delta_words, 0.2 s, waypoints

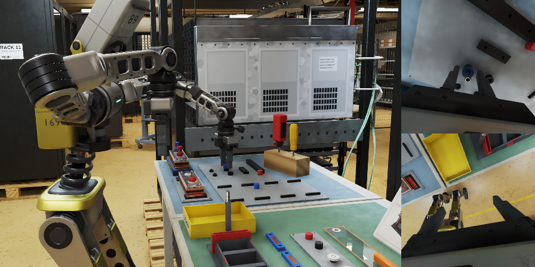R -94 194 944, 0 100 0, 3 0 -100, 110. L 96 397 1529, 0 100 0, 43 0 -90, 40. Base. Camera 424, 0 17 98, 100 2 0

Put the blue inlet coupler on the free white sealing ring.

R right 0 L down 1 tipaway 0 close 24 B500500500
